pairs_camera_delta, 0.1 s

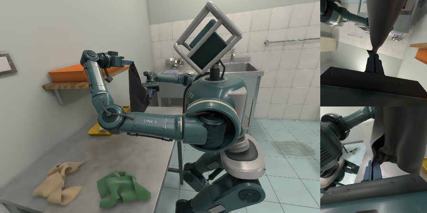R -63 -56 890, -2 71 -70, -99 7 10, 2. L -163 -229 777, 63 -17 76, -78 -19 60, 2. Base. Camera 1330, -10 -90 -42

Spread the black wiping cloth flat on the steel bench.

R: position x=-5 y=-13 z=+7 rotation rx=+6.3 ry=+0.8 rz=-0.2 grip=-2 | L: position x=-4 y=+11 z=-12 rotation rx=-4.3 ry=-2.1 rz=+2.6 grip=-1
